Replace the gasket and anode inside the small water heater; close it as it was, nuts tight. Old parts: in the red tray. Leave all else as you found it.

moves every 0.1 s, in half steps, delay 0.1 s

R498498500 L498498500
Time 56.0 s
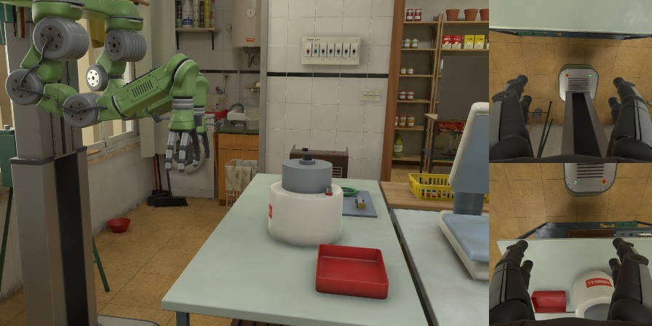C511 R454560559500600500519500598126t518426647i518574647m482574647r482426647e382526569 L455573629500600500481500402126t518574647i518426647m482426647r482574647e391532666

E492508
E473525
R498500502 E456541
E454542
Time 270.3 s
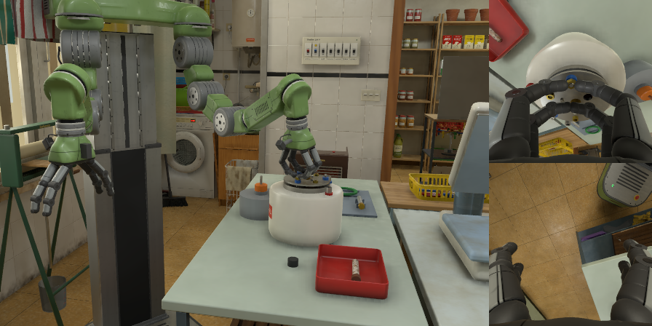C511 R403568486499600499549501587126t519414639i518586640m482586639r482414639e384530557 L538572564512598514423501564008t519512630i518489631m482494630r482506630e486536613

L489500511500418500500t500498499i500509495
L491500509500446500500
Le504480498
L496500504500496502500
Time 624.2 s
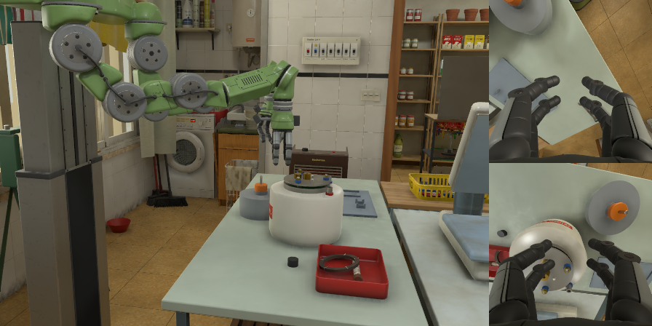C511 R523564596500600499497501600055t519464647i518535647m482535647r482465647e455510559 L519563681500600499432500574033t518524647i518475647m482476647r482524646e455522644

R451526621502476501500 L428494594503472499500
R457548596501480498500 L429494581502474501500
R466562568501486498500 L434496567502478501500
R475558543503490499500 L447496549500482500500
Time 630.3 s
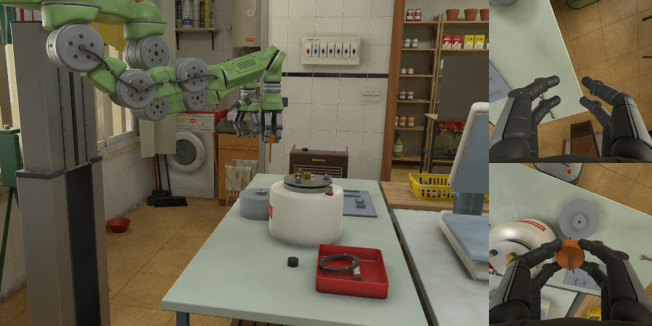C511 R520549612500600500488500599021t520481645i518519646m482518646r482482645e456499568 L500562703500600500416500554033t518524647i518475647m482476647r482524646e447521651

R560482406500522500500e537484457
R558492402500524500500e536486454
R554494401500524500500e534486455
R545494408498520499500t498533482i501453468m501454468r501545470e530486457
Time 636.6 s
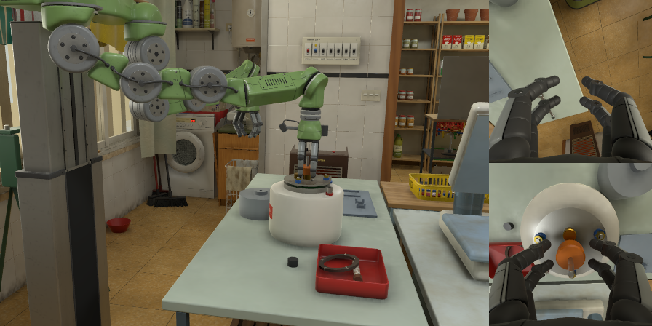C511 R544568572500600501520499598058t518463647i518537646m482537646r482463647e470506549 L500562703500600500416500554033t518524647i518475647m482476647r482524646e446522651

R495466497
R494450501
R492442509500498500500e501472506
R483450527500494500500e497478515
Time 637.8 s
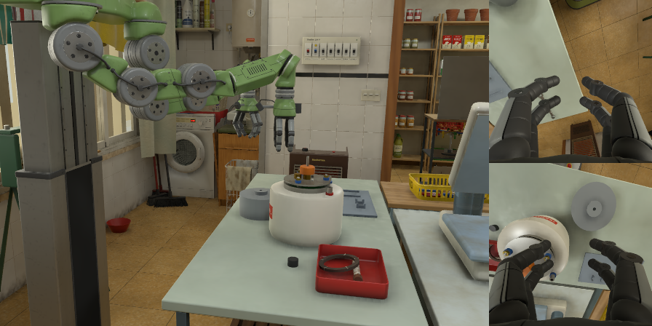C511 R525557606500600500496500600058t518463647i518537646m482537646r482463647e458507566 L500562703500600500416500554033t518524647i518475647m482476647r482524646e446521651

R450582551500486500500
R460588541500490500500
R465582532500492500500
R469568526500492500500
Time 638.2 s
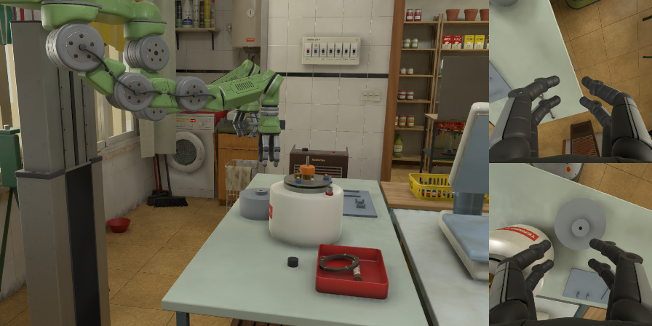C511 R516572616500600499487501599058t518463647i518537646m482537646r482463647e454514570 L500562703500600500416500554033t518524647i518475647m482476647r482524646e446521651

R476550518503494499500
R485530509503496499500
R492512502
R496502500
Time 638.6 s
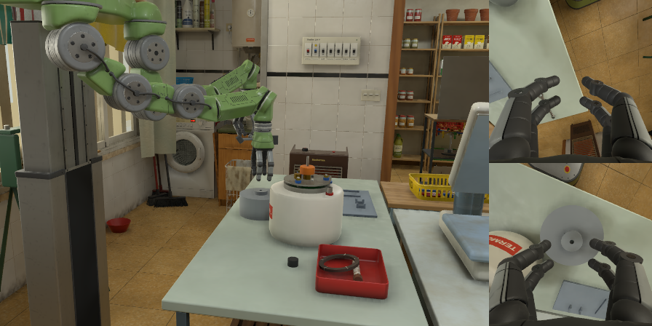C511 R512585620500600500483500598058t518463647i518537646m482537646r482463647e451519572 L500562703500600500416500554033t518524647i518475647m482476647r482524646e446521651

hold
hold
hold
R497496498
hold
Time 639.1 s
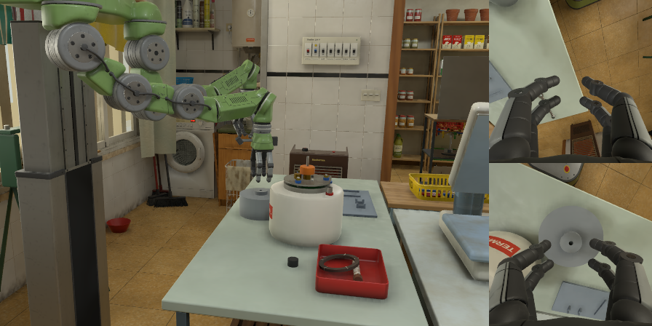C511 R512585620500600500483500598058t518463647i518537646m482537646r482463647e451519572 L500562703500600500416500554033t518524647i518475647m482476647r482524646e446521651

R498496499
hold
hold
hold
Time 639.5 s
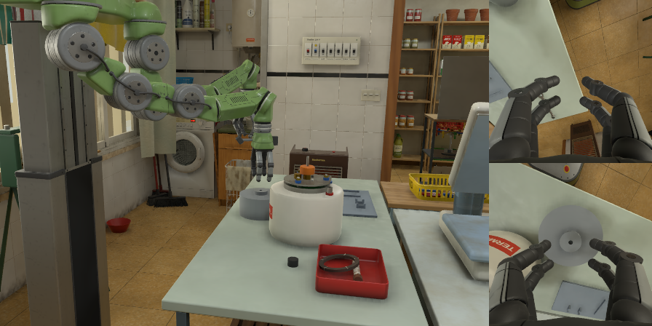C511 R512585621500600500483500598058t518463647i518537646m482537646r482463647e451519572 L500562703500600500416500554033t518524647i518475647m482476647r482524646e446521651

R495520497
R495540497
R497546498
R498538499
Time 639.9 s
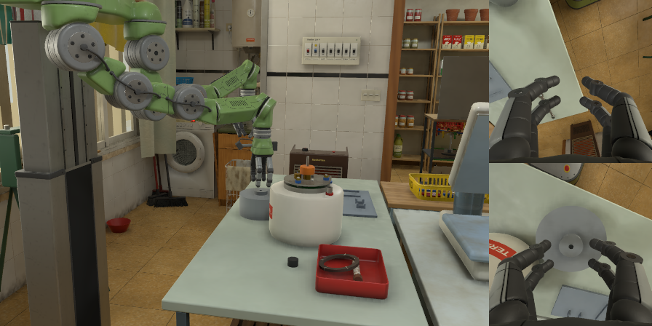C511 R512591621499600500483500598058t518463647i518537646m482537646r482463647e452520572 L500562703500600500416500554033t518524647i518475647m482476647r482524646e446521651

R497532498
R497524498499500497500
R495512497
hold
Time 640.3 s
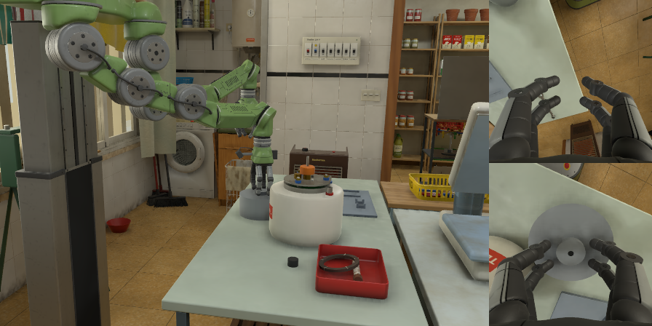C511 R512597621500600499483501598058t518463647i518537646m482537646r482463647e452520573 L500562703500600500416500554033t518524647i518475647m482476647r482524646e446521651

hold
R497498498
hold
hold
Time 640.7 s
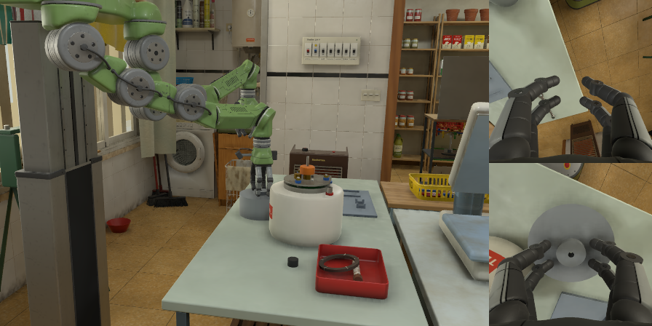C511 R512597620500600499483501598058t518463647i518537646m482537646r482463647e452520573 L500562703500600500416500554033t518524647i518475647m482476647r482524646e446521651

Rt500503500i500497500m500497500r500503500
Rt500505500i500495500m500495500r500505500
Rr500505500
Rt500505500i500495500m500495500r500505500
Rt500505500i500495500m500495500r500505500
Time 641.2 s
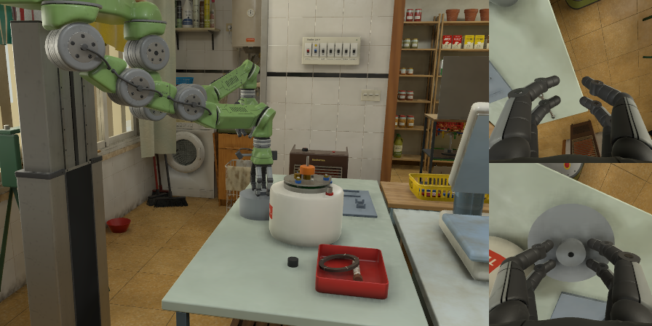C511 R512597620500600500483501598049t518468647i518533646m482533646r482468647e452520573 L500562703500600500416500554033t518524647i518475647m482476647r482524646e446521651

Rt500505500i500495500r500505500
Rt500505500i500495500m500495500r500505500
Rt500505500i500495500m500495500r500505500
Rt500505500i500495500r500506500
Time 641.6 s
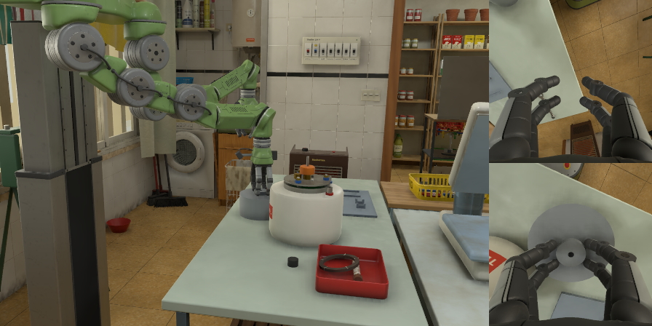C511 R512597621500600499483501598036t518474647i518527646m482527646r482474647e452520573 L500562703500600500416500554033t518524647i518475647m482476647r482524646e446521651

Rt500505500i500496500m500496500r500506500
Rt501500500i500496500m500496500r500506500
Rt500499500i500501500m500501500r500506500
Rt500502500i500499500m500499500r500501500
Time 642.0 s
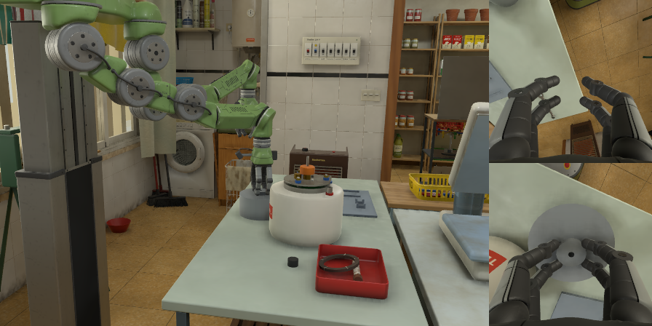C511 R512597620500600500483501598034t518475647i518525647m482526647r482479647e452520573 L500562703500600500416500554033t518524647i518475647m482476647r482524646e446521651

Rt500517494i500479492m500479492r500522491
Rt500529488i500462482m500462482r500536480
Rt500525489i500465483m500466484r500534482
R497492498t499526488i500461480m500464482r500537479
R497474498t499526487i500461479m500464481r500538478
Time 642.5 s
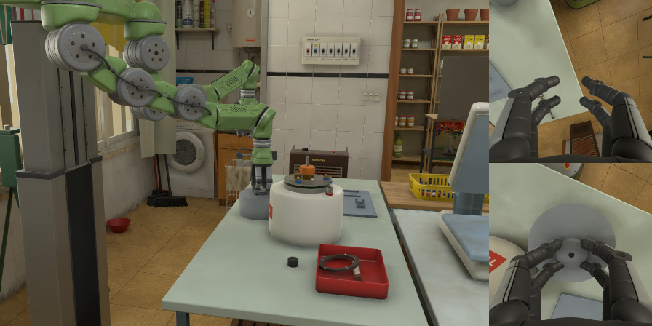C511 R512597620500600499483501598025t519481646i518522646m482521645r482482646e452520573 L500562703500600500416500554033t518524647i518475647m482476647r482524646e446521651

R497454498i500460478m500463480r500538477
R498442496t499527486i500459477m500462479r500539476
R497436493500502500500t499529485i500457475m500459477r500542474e501492498
R501428491t499532482i500453470m500455472r500545469e506488499
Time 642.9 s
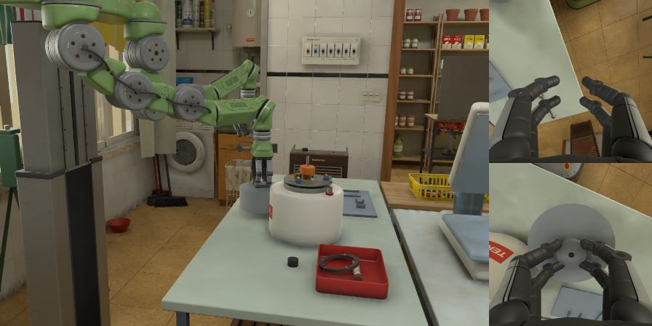C511 R512588620501600500483500599024t519481645i518522646m482521645r482483645e451520572 L500562703500600500416500554033t518524647i518475647m482476647r482524646e446521651

R506420487500504500500t499534480i500450466m500453469r500548465
R514406483500506500500
R517396478499506502500
R518388476499506502500t498532481i500451467r500547466
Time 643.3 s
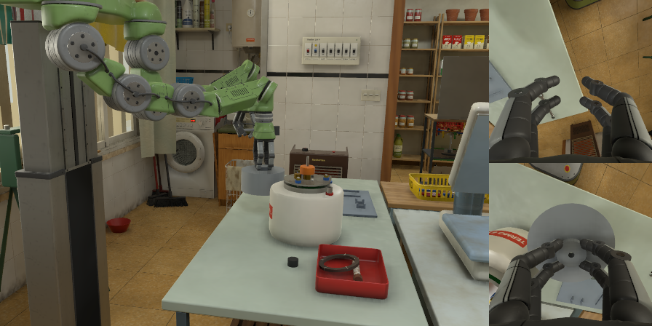C511 R514573618501600500486500599022t520483645i518521645m482521645r482483645e452517571 L500562703500600500416500554033t518524647i518475647m482476647r482524646e446521651

R517386473500506500500
R519390470500508500500
R525392464500510500500
R533402452500512500500
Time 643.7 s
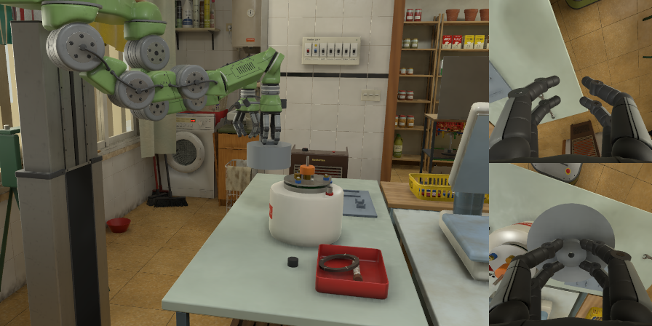C511 R519547612501600500491500600022t520483645i518521645m482520645r482483645e457499568 L500562703500600500416500554033t518524647i518475647m482476647r482524646e446521651

R542418439500514500500
R550448423499518502500
R556474410500522500500m501453468r501547466
R556492401500524500500
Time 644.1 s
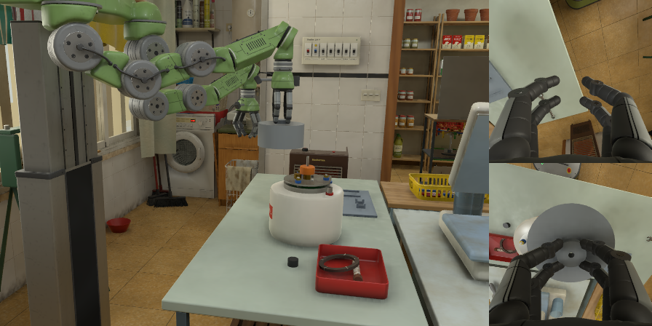C511 R529533599500600500503500600022t520483645i518521645m482520645r482483645e464487561 L500562703500600500416500554033t518524647i518475647m482476647r482524646e446521651

R552496400500524500500
R540500407500520500500
R530508420501516498500e520510461
R520522444499512497500e515522474
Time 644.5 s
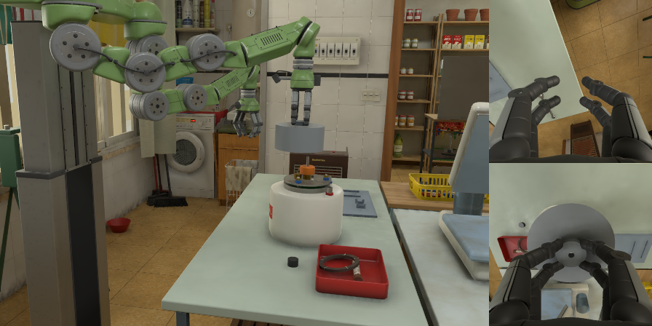C511 R541533578499600500519500598022t520483645i518521645m482520645r482482645e469486551 L500562703500600500416500554033t518524647i518475647m482476647r482524646e446521651

R513536465498508499500i501451466m501453468r501547466e511530486 Le503500502
R504544483i501451466m501453468r501547466e507534493 Le503496502
R498548492500502500500i501451466m501453468r501547466
R497546498i501451466m501453468r501547466
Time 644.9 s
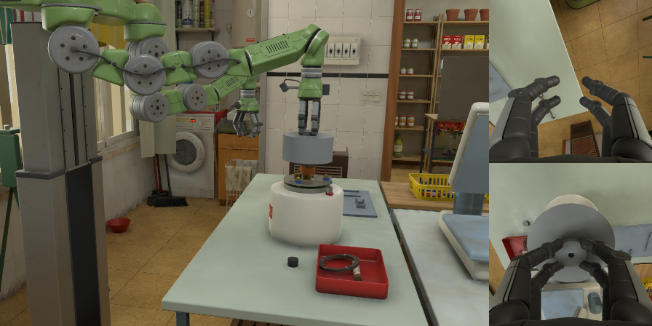C511 R544542572500600500524500597022t520483645i518521645m482520645r482482645e471493549 L500562703500600500416500554033t518524647i518475647m482476647r482524646e446521651

R495538497i502451466m502453468r502547466
R494522498t497532482i502451466m502453468r502547466
Ri502451466m502453468r502547466
Ri502451466m502453468r502547466
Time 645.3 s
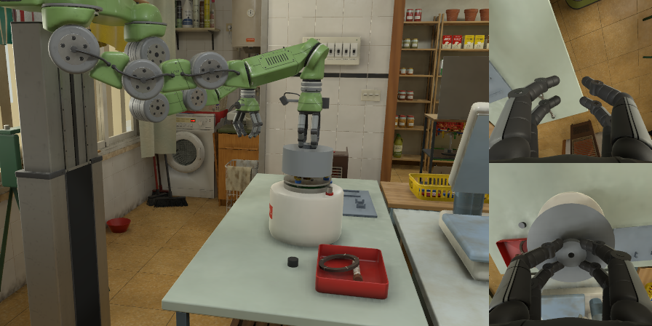C511 R544549572500600500524500597022t520483645i518521645m482520645r482482645e470497549 L500562703500600500416500554033t518524647i518475647m482476647r482524646e446521651

Ri502451466m502453468r502547466
Ri502451466m502453468r502547466
Ri502451466m502453468r502547466
R497502498501500498500i502451466m502453468r502547466
R495512497502500497500i502451466m502453468r502547466
R495520497502500497500i502451466m502453468r502547466
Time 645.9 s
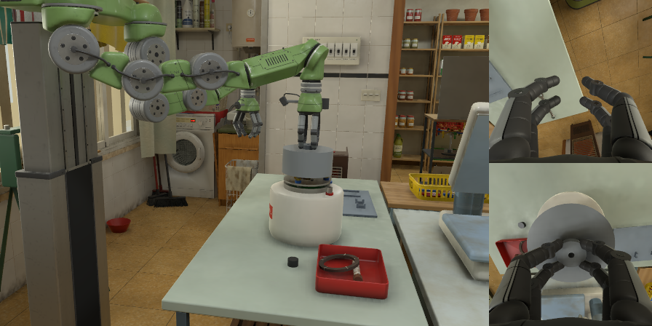C511 R544549572500600500524500597022t520483645i518521645m482521645r482482645e470498549 L500562703500600500416500554033t518524647i518475647m482476647r482524646e446521651

R495524497i502451466m502453468r502547466
R497522498501500498500i502451466m502453468r502547466
R497520498i502451466m502453468r502547466
R495520497i502451466m502453468r502547466
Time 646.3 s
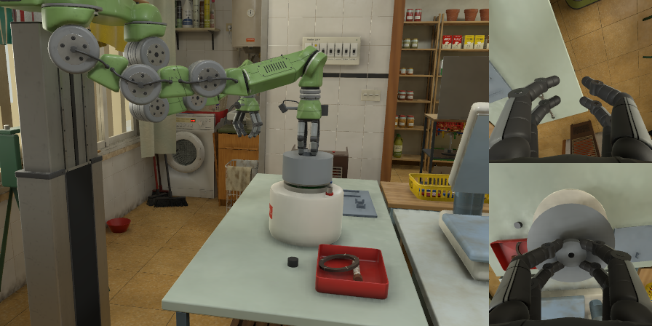C511 R544555572502600501524498597022t520483645i518521645m482521645r482482645e469503548 L500562703500600500416500554033t518524647i518475647m482476647r482524646e446521651

R495518497i502451466m502453468r502547466
R496516500i502451466m502453468r502547466
R496516500i502451466m502453468r502547466
R494518498i502451466m502453468r502547466
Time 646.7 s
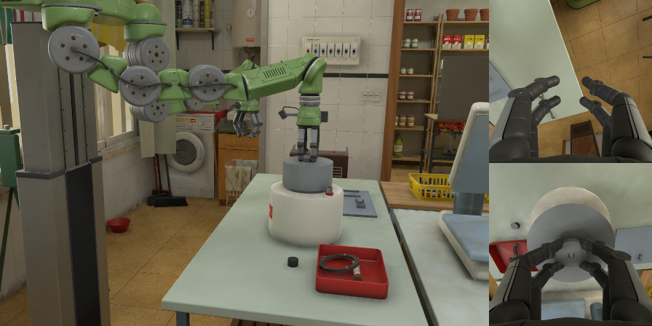C511 R544559572502600501524499597022t520483645i518521645m482521645r482483645e469506548 L500562703500600500416500554033t518524647i518475647m482476647r482524646e446521651

R497518498t497531482i502451466m503453468r502547466
R497526498i503451466m503453468r503547467
R495536497i503451466m503453468r503547467
R497538498t499533481i500452468r500547466
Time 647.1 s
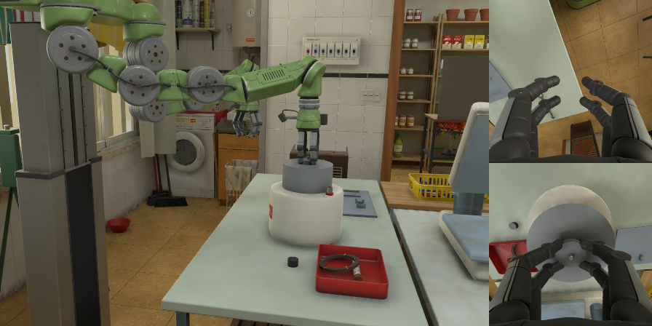C511 R544560572503600501525498597022t519483645i518521645m482520645r482482645e469506548 L499561703500600500416500554033t518524647i518475647m482476647r482524646e447521651

R497534498
R497524498
R496508500
R496502500
